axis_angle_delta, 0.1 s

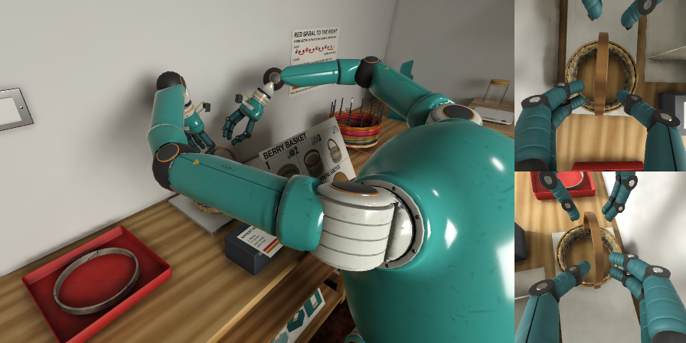R 633 -24 235, 24 61 -76, 97 -14 20, 24, tips 0 -22 146, 12 19 146, -12 20 147. L 640 81 220, 3 -38 -92, -100 -3 -2, 43, tips 0 31 146, 12 -29 147, -12 -29 147. Base. Camera -58 541 609, 62 -61 -50, -71 -71 0

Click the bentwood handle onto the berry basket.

right position: -2.0 -2.5 0.9; rotation: 0.02 -0.29 0.96 0.1; gripper: 6.3; thumb: 0.0 -2.0 0.0; index: 0.0 2.1 0.0; middle: 0.0 2.1 0.0
left position: -0.4 1.3 2.2; gripper: 6.6; thumb: 0.0 1.2 0.0; index: 0.0 -1.1 0.0; middle: 0.0 -1.1 0.0
